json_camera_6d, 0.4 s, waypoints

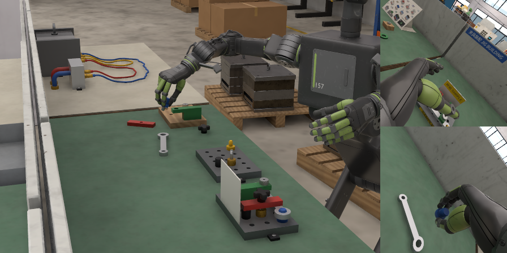R -82 -82 1957, -36 91 22, -66 -8 -75, 21, tips 14 27 125, 24 62 126, 6 64 125, -10 42 56, -22 42 51. L 305 -16 1398, -91 23 34, 26 -31 91, 96, tips 15 12 123, 21 -106 124, 4 -106 125, -13 -107 122, -28 -104 102. Base. Camera 710, -1 -94 -33
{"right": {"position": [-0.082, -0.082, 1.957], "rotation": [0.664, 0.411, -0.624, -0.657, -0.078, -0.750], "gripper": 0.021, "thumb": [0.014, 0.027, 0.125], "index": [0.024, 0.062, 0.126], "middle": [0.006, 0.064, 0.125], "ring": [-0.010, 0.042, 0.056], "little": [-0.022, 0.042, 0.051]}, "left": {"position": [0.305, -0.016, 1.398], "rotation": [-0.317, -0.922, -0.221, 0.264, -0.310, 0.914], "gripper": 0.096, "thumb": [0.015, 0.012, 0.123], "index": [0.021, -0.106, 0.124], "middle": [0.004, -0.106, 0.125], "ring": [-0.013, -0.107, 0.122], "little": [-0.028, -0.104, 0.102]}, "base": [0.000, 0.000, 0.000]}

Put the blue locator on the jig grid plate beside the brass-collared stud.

{"right": {"position": [-0.036, -0.051, 1.854], "rotation": [0.598, 0.306, -0.741, -0.735, -0.161, -0.659], "gripper": 0.006, "thumb": [0.016, 0.040, 0.122], "index": [0.023, 0.055, 0.124], "middle": [0.006, 0.060, 0.124], "ring": [-0.010, 0.041, 0.057], "little": [-0.021, 0.042, 0.051]}, "left": {"position": [0.305, -0.015, 1.397], "rotation": [-0.315, -0.923, -0.222, 0.265, -0.310, 0.913], "gripper": 0.096, "thumb": [0.015, 0.012, 0.123], "index": [0.021, -0.106, 0.124], "middle": [0.004, -0.106, 0.125], "ring": [-0.013, -0.107, 0.122], "little": [-0.028, -0.104, 0.102]}, "base": [0.000, 0.000, -0.001]}
